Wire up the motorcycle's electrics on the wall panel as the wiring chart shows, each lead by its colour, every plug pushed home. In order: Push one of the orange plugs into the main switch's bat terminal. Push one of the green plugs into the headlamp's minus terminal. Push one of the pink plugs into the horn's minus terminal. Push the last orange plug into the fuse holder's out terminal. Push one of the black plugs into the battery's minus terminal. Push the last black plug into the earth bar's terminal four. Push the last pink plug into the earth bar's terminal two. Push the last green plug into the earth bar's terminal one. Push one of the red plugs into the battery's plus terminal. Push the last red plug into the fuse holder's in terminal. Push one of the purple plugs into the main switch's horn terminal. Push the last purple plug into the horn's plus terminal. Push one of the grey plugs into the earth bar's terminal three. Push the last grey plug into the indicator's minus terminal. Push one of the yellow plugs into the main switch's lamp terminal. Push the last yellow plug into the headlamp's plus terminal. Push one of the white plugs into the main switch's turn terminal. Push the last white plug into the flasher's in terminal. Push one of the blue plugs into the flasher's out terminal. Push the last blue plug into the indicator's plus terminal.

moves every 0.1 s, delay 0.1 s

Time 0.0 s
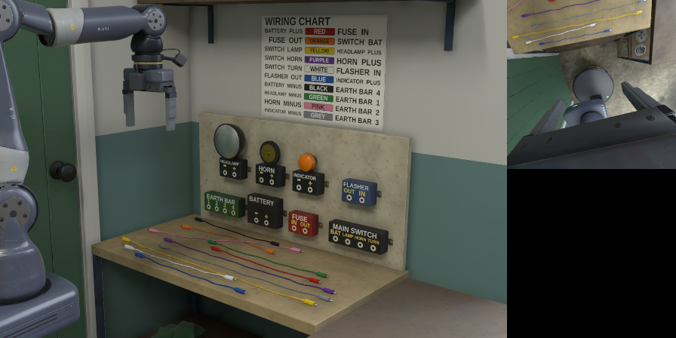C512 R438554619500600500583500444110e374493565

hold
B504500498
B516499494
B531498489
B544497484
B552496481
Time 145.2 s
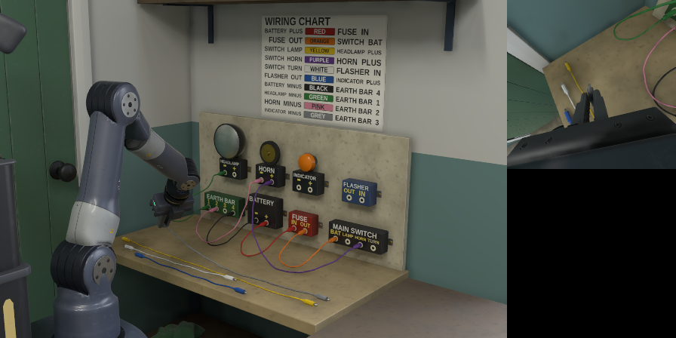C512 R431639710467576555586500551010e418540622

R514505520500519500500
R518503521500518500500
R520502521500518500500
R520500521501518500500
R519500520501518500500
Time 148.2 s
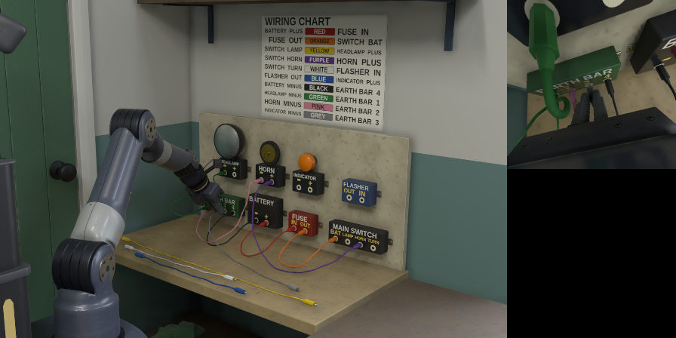C512 R471643756542577548576500434010e423561656

R509499509
hold
hold
R502499502
R499499498
R499499498
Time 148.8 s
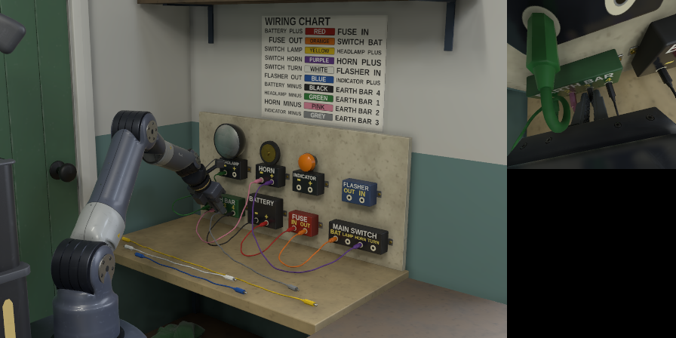C512 R471643757542577548576500435010e424561657

R499499498
hold
hold
R499499498500500500512
hold
hold
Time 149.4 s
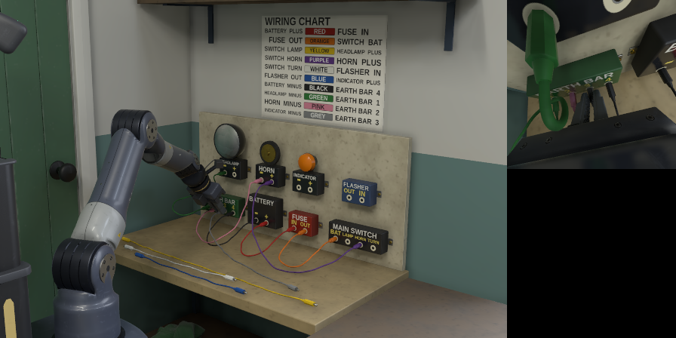C512 R471643757542576549576500435012e423561656

hold
hold
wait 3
R501498499
hold
hold
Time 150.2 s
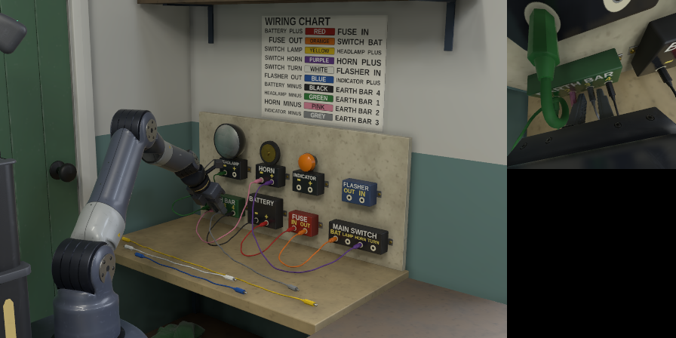C512 R471643757542576549576500435022e423561656

hold
R491496488
R481494476500501500500
R472492466500506501500
R467493460500511501500
R465493457500516501500
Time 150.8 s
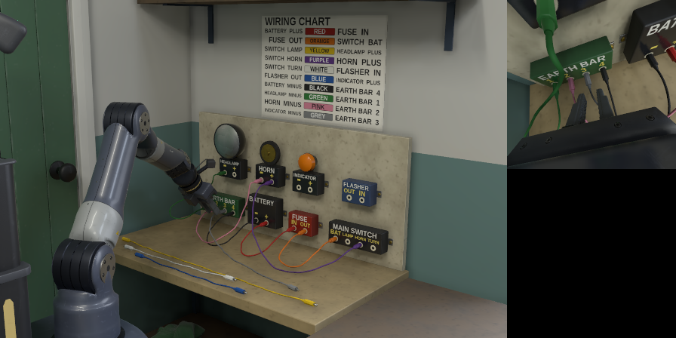C512 R464641748544577547573500432022e419554650

R466494456500519502500
R467495455499519502500
R470495454499519502500
R481496450500520502500
R496498447500520502500
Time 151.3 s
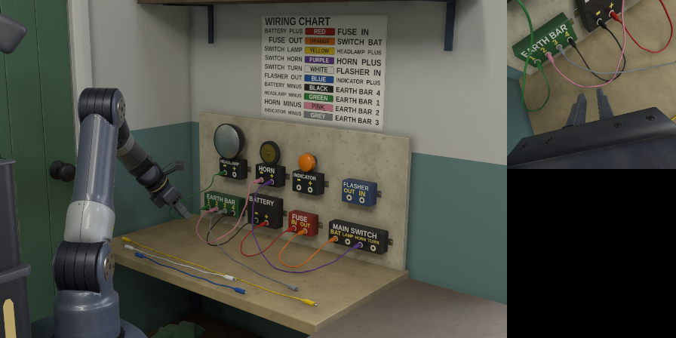C512 R446638724555578531547502412022e407545636

R515501450499520502500
R530504454499520502500
R538505458499519501500
R540504460500519501500
R541505462500520502500
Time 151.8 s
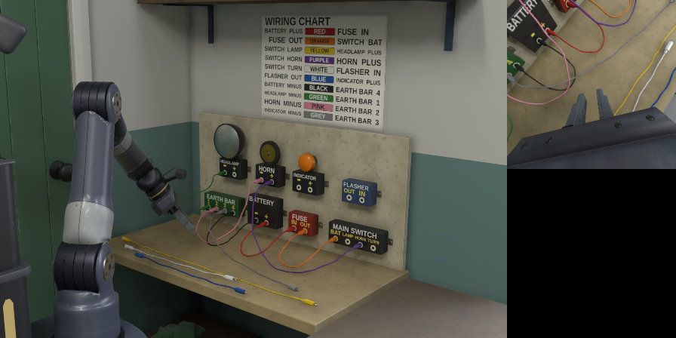C512 R455639699560579510512503401022e409541627

R542505462499520502500
R541504462499519501500
R541504462500519501500
R540505462500519501500
R540505462500519501500
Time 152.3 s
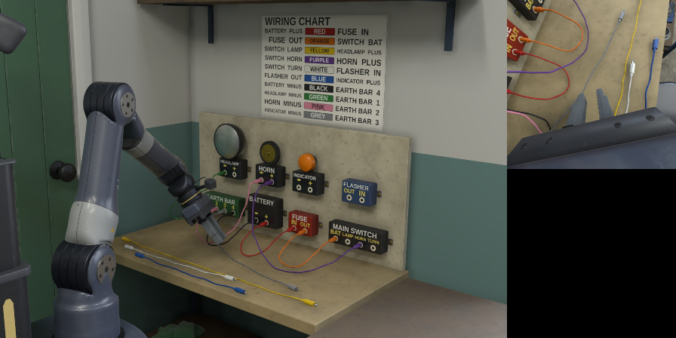C512 R477641678557581488476503403022e417541625

R541504462500519501500
R540504463500519501500
R540504463500519501500
R540505463500519501500
R540504463499519501500
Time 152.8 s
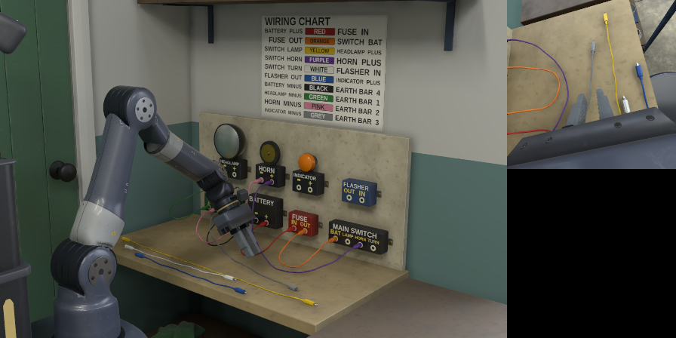C512 R499644658547583469443502418022e428544625

R537504466499518501500
R529502473500514501500
R520501481500509501500
R510500490500505500500
R503500496
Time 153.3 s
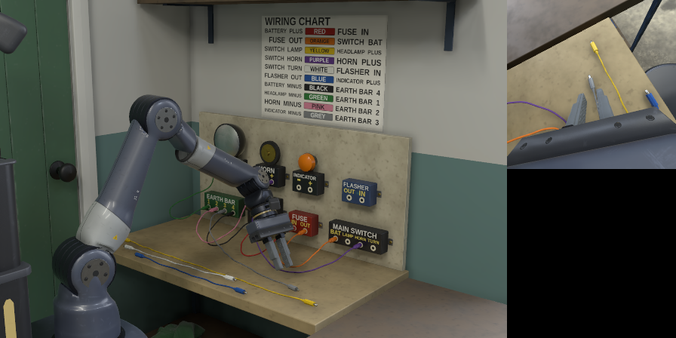C512 R517646642533584457422499438022e442549625

R500500499
hold
hold
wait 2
R499500500
hold
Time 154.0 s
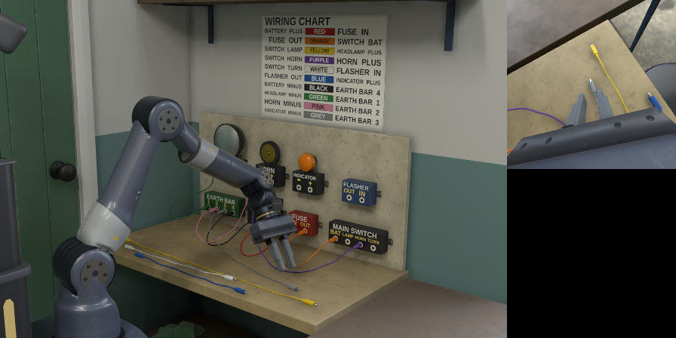C512 R518646641533584456421500439022e442549625

R499500500
hold
hold
R502510494500498500500
R505520490500497500500
R506521489
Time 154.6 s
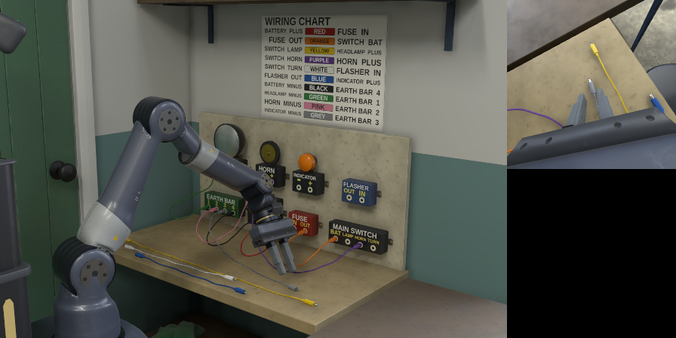C512 R518650639534584457422499438022e443550625

R506517491
R503511494
R501505496
R501501498
hold
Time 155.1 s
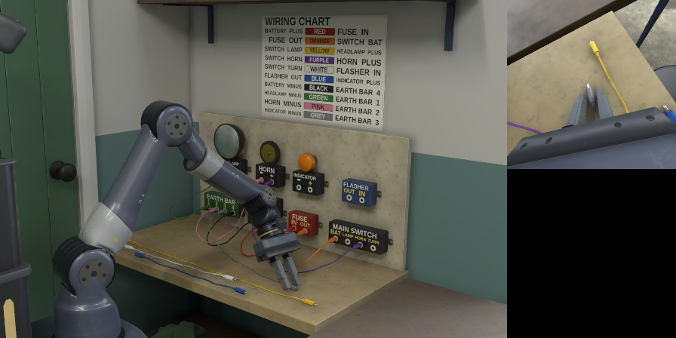C512 R520656636534584457422500437022e447552626

hold
R500500500500500500478
hold
hold
hold
hold
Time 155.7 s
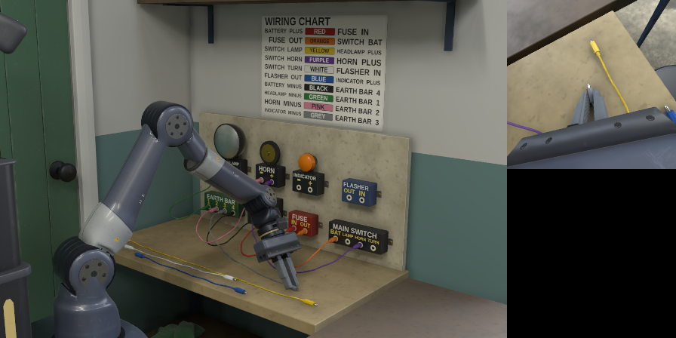C512 R521656636534584457422500437011e447552626

hold
R494490506
R489481514500499500500
R491479520500493500500
R496482521500487500500
R500482522500483500500
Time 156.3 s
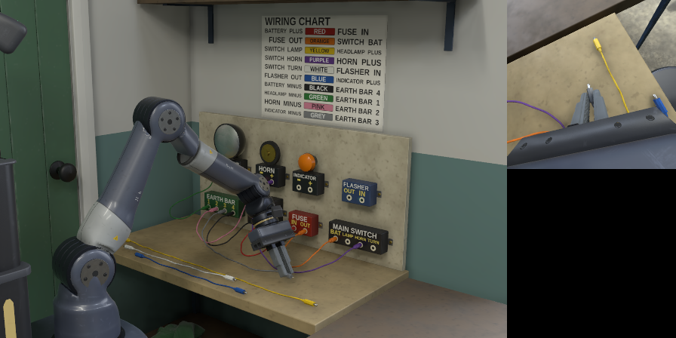C512 R517649643537584460427499432011e443550626

R501483522500481500500
R501484522500481500500
R501484523501481500500
R501483523501481500500
R501484522500481500500
